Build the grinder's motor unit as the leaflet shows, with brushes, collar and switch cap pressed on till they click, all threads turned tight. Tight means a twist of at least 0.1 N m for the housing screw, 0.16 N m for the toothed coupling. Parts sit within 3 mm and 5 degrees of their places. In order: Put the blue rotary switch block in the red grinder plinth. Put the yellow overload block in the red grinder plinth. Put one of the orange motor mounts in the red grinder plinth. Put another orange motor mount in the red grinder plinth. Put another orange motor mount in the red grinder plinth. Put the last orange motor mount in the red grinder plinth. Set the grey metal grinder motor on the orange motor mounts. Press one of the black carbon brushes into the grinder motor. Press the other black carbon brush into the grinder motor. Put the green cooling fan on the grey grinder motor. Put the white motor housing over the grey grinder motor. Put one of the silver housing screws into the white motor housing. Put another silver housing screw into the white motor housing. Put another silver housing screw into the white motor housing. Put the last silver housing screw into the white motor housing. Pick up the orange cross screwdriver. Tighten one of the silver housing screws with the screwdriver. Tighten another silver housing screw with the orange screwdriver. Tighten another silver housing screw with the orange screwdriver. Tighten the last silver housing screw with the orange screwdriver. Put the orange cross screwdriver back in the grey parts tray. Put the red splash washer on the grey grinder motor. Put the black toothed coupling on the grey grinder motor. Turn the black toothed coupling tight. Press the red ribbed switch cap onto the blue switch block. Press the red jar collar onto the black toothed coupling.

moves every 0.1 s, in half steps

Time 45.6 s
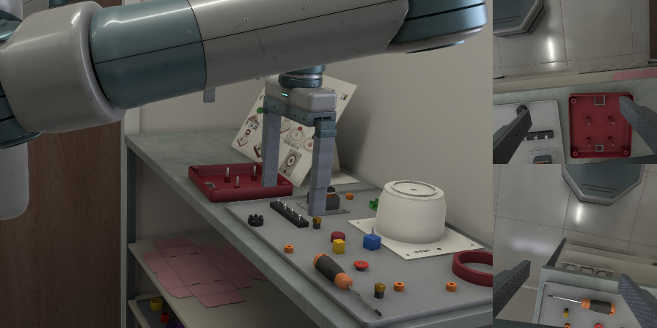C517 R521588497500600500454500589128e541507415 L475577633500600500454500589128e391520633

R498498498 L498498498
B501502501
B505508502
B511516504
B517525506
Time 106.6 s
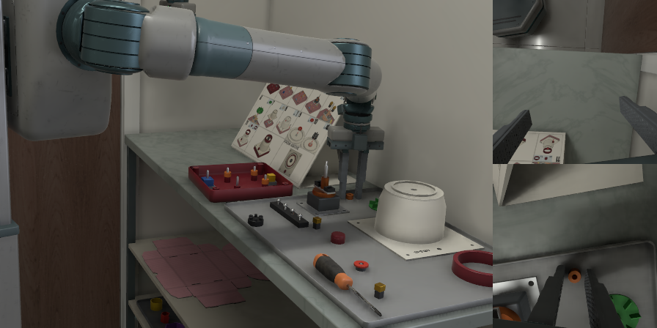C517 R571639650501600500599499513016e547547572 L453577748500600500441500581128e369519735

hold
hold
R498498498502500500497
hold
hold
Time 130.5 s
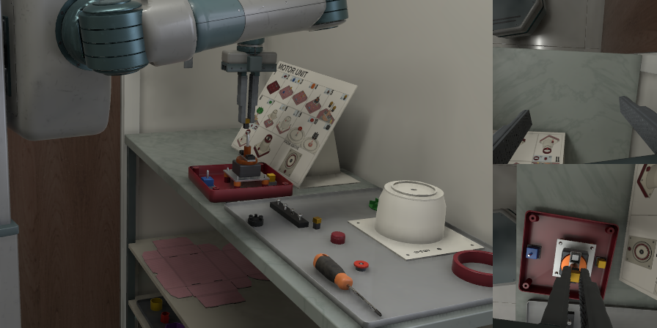C517 R505600670500600499593500536013e536520592 L452577748500600500441500581128e369519735

R497578504
R498558498
hold
hold
hold
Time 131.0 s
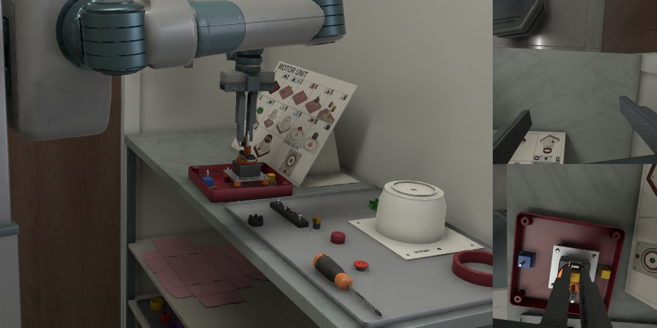C517 R504611671500600499593500536013e536527593 L453577748500600500441500581128e369519735

hold
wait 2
R500498498
R501500496502502500500
R501502496
R503506494
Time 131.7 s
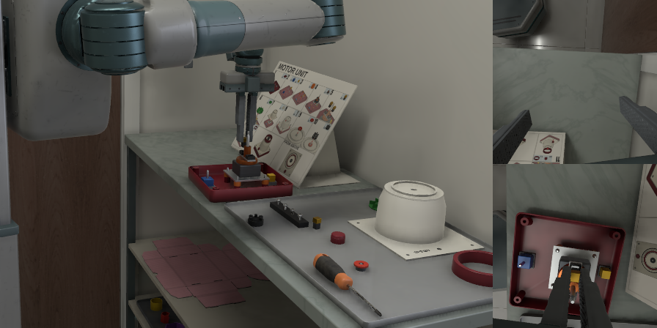C517 R504612671500600500593500536013e536527593 L453577748500600500441500581128e369519735

R503510496
R501512496
R500514498
R498514498
R499514496
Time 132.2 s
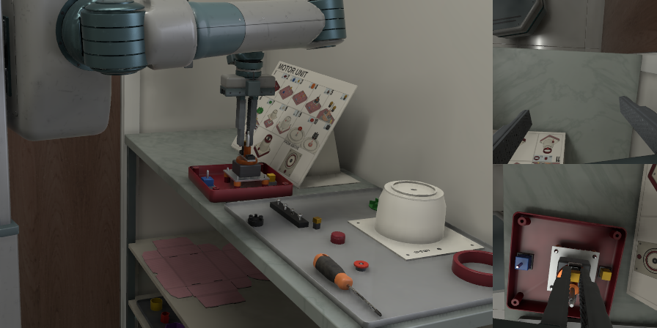C517 R505614671500600500594500535013e536529593 L453577748500600500441500581128e369519735

R499512496
hold
R501514496500500502500
R500498498
hold
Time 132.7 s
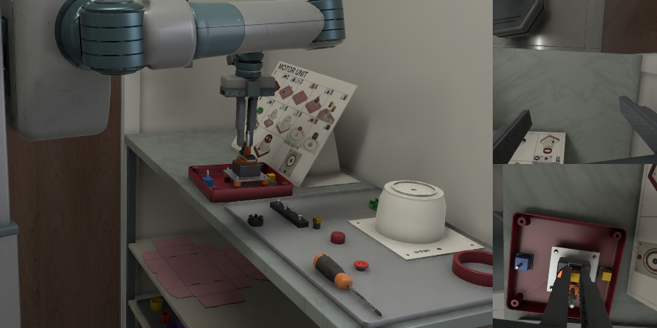C517 R505614671500600500594500535013e536529593 L452577748500600500441500581128e369519735

R500498498500500500500
hold
hold
hold
R499482496
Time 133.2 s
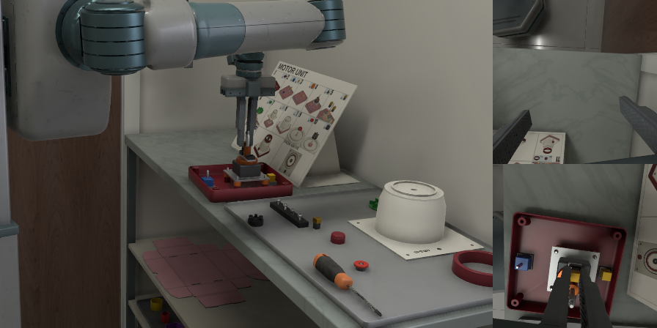C517 R505614671500600500594500535013e536529593 L453577748500600500441500581128e369519735

R499468496
R499470494
R499484494
R499496494
hold
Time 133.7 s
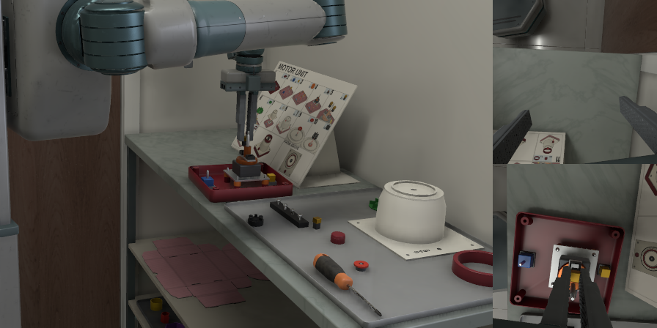C517 R505611670500600500594500535013e536527592 L453577748500600500441500581128e369519735

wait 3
R498498498
hold
R501498496
hold
hold
R499498496
hold
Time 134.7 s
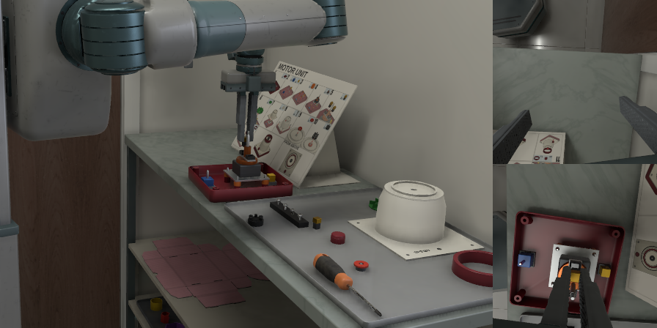C517 R505611670500600500594500535013e536527592 L453577748500600500441500581128e369519735

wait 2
R500500498
R500506498
R498510498
R498512498
R498514498
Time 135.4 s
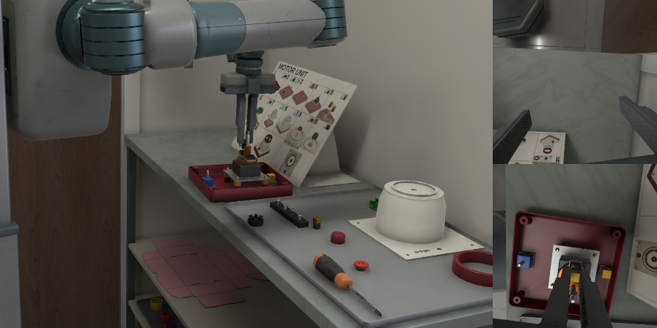C517 R505613670500600500594500535013e536528592 L453577748500600500441500581128e369519735

R500514498
R501514496
R499514496
R499514496
hold
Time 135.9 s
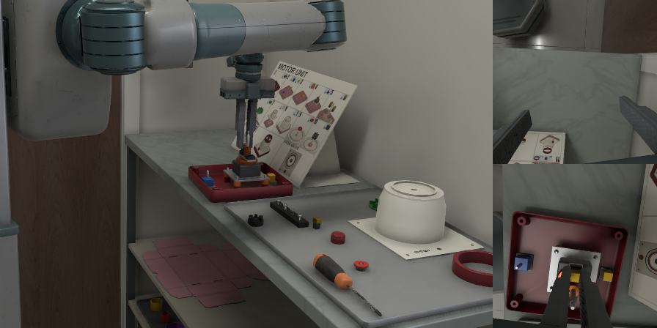C517 R505616670500600501594500535013e536530592 L453577748500600500441500581128e369519735

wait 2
R501508496
R501516496
R501522496
R501528496
R501530496
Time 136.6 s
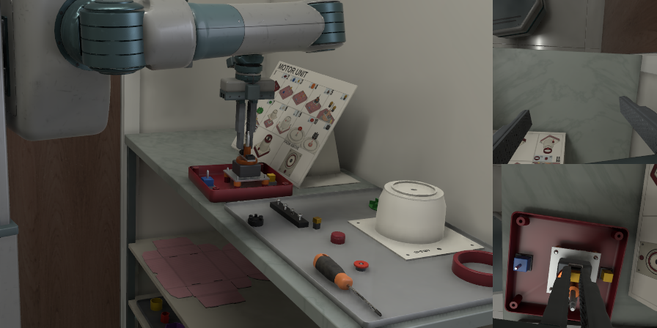C517 R505616670500600501594499535013e536531593 L452577748500600500441500581128e369519735

hold
hold
R501520494
R499512494
R499504494
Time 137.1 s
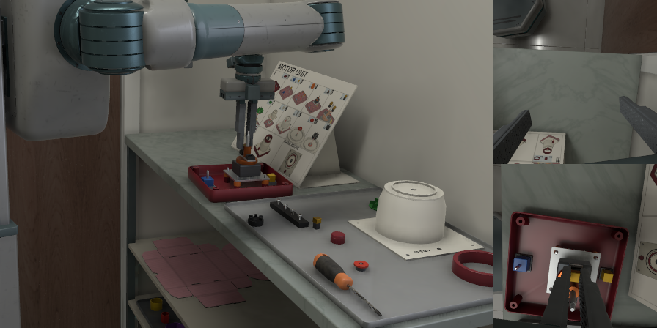C517 R505616670500600501594500535013e536531593 L452577748500600500441500581128e369519735

R499496494
hold
hold
R499496496
hold
hold
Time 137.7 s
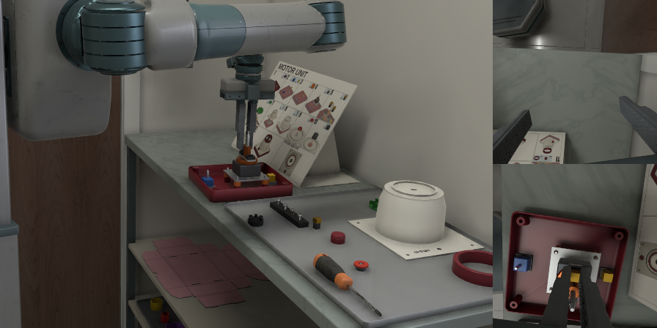C517 R505616670500600501594500535013e536530593 L453577748500600500441500581128e369519735

hold
R499496496500498500510
R499496496500498500509
R501496496
R501498496500500500500
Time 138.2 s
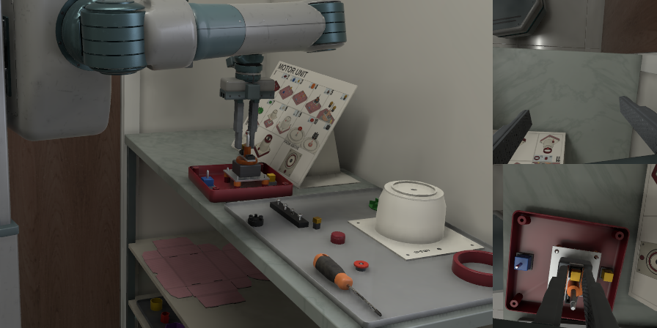C517 R505616670500600500593500536022e536530592 L453577748500600500441500581128e369519735

R500498498
hold
hold
R498480498
R501458496
R504428491500498500500
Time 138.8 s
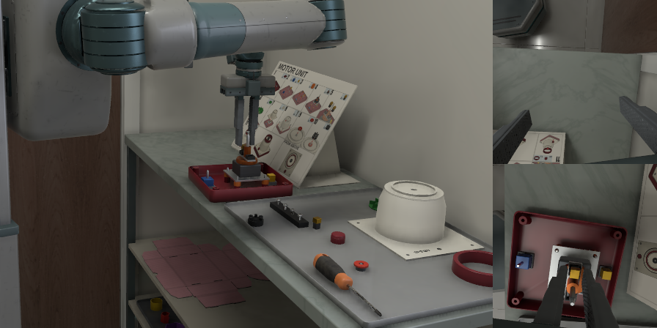C517 R505612670500600500593500536022e536529592 L453577748500600500441500581128e369519735

R508406481
R517402464500494500500
R526412446500494500500
R540434424500492500500
R550458405500492500506e543470410
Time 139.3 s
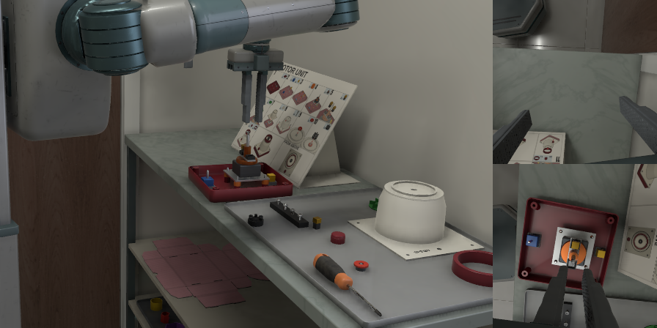C517 R509596661500600501592499539022e540519584 L453577748500600500441500581128e369519735

R559484391500492500500
R564506382500492500500
R565526380498490502500
R565538380498490502500
R562548381498490502500
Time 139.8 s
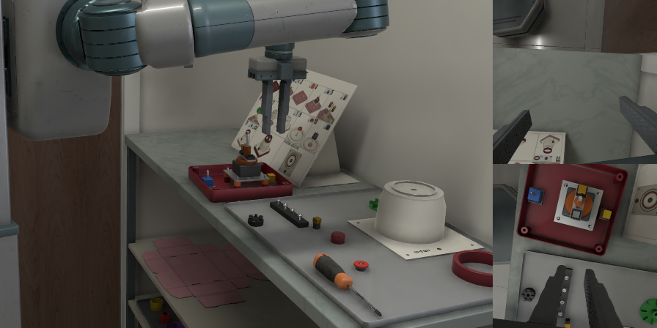C517 R522599639500600501589500545028e550519562 L453577748500600500441500581128e369519735

R562554383498492500500
R560560385500492500500e522534390
R559564387500490500500
R557568388500490500500
R559570391498490500500
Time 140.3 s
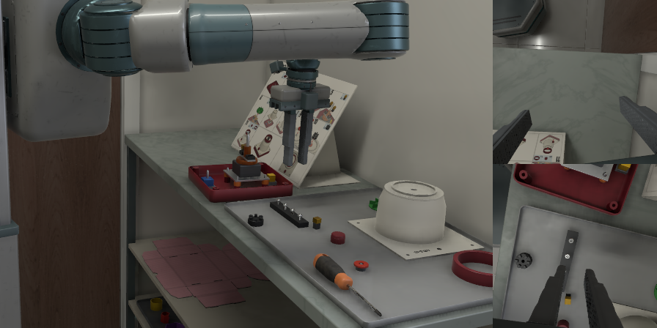C517 R534611617500600501586500551028e554526538 L453577748500600500441500581128e369519735

R556574392498492500500
R556574394500492500500
R550570403500492500500
R543560418e493528426
R529540444
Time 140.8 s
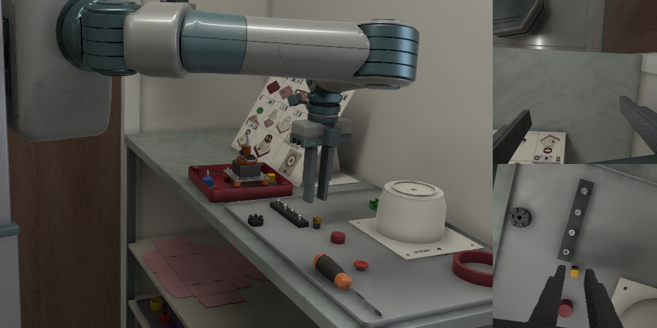C517 R544625599499600500583500555028e554534518 L453577748500600500441500581128e369519735

R516522468
hold
hold
hold
hold
R500516500500496498500
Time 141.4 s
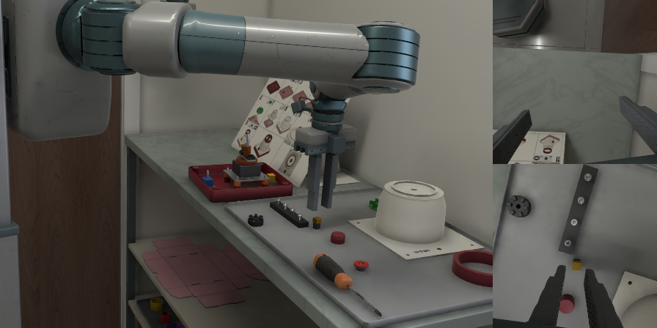C517 R545627596500600500583500555028e554535515 L453577748500600500441500581128e369519735

R500532500498494498500
R500546500
R500546500500496500500
R498534500
hold
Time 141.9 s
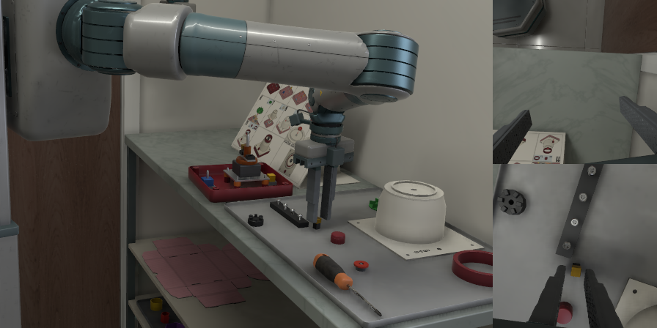C517 R546635597500600500582500558028e554539517 L453577748500600500441500581128e369519735

hold
R498500498500500498472
hold
hold
R500500498500500500500
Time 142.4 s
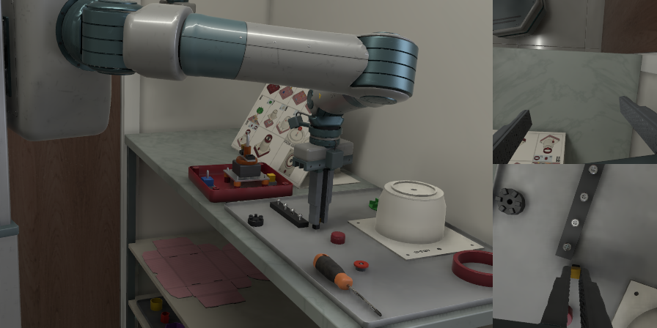C517 R546635597501600500582499558013e554539517 L453577748500600500441500581128e369519735

hold
hold
hold
hold
R498476502
R495452507
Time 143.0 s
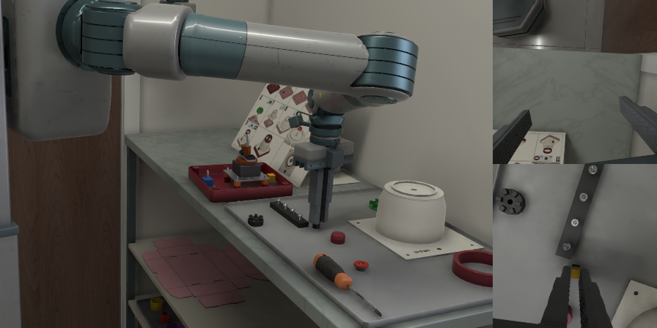C517 R546634597501600500582500558013e554539517 L453577748500600500441500581128e369519735

R483424525500504500500
R469412545500508500500e506454544 Le506502501
R454414573500512500500e506454576
R442424593500514500500e506458601
R433438610500514500500e500470622
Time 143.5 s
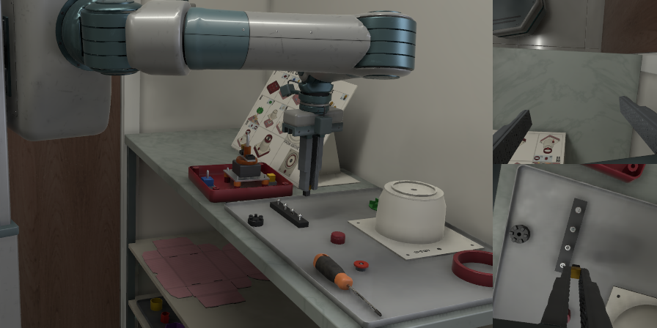C517 R539619609501600500585500553013e555531526 L453577748500600500441500581128e369519735

R428450617500514500500e496476631
R423464620500514500500e489484640
R423468622502514500500e483490637
R422476624502514500500e474490642
R422482624502514500500
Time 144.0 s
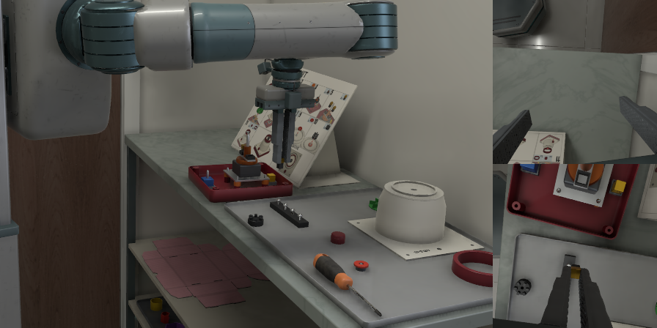C517 R524612633501600499590500544013e553527552 L453577748500600500441500581128e369519735

R422486624502514500500
R425490622502514500500
R429494611502512500500
R438496596502510500500
R458496565
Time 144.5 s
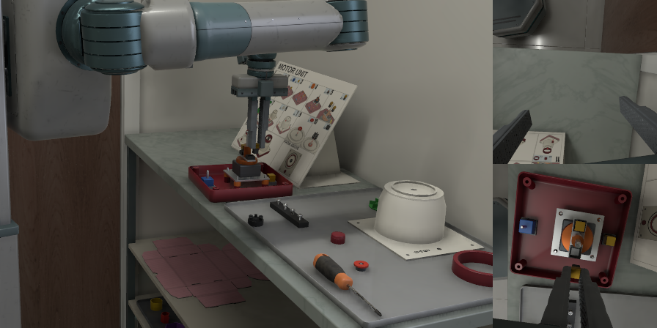C517 R511611656500600499593500536013e545528578 L453577748500600500441500581128e369519735

hold
hold
hold
hold
hold
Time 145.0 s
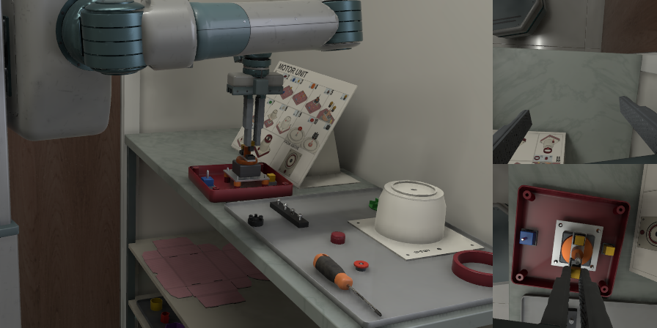C517 R509611659500600500593500536013e542528582 L453577748500600500441500581128e369519735

R498500498
R498504498
R498508498
R500512498
R501512496
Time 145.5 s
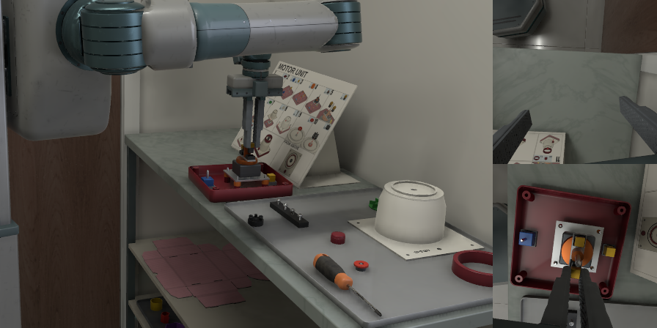C517 R509612659500600500593500536013e542529582 L453577748500600500441500581128e369519735

R501514496
R499514496
R499514496
R498514498
R498510498
